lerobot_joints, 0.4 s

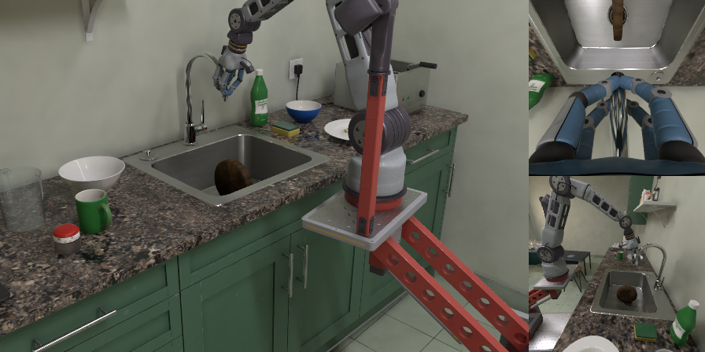R joints 8 18 103 1 36 -92, 845 -86 417, 37 -5 -93, 12 99 0, 0, tips 19 -1 145, 18 10 146, -18 7 147, -18 -4 147. Torso joints 483. Camera -332 1301 900, 54 -74 -40, -81 -59 1
{"j1.pos": 8.4, "j2.pos": 18.3, "j3.pos": 103.3, "j4.pos": 0.9, "j5.pos": 36.2, "j6.pos": -92.0, "grip.pos": 0, "thumb_x.pos": 19.0, "thumb_y.pos": -1.4, "thumb_z.pos": 145.1, "index_x.pos": 18.4, "index_y.pos": 9.7, "index_z.pos": 145.5, "middle_x.pos": -18.4, "middle_y.pos": 6.5, "middle_z.pos": 146.6, "ring_x.pos": -18.4, "ring_y.pos": -4.2, "ring_z.pos": 146.9, "t1.pos": 483.0}

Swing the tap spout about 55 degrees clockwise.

{"j1.pos": 7.0, "j2.pos": 18.2, "j3.pos": 103.6, "j4.pos": -0.5, "j5.pos": 36.1, "j6.pos": -88.8, "grip.pos": 0, "thumb_x.pos": 18.1, "thumb_y.pos": 6.2, "thumb_z.pos": 141.2, "index_x.pos": 18.4, "index_y.pos": -3.6, "index_z.pos": 139.6, "middle_x.pos": -18.4, "middle_y.pos": -9.9, "middle_z.pos": 138.5, "ring_x.pos": -18.4, "ring_y.pos": 12.8, "ring_z.pos": 137.9, "t1.pos": 483.0}
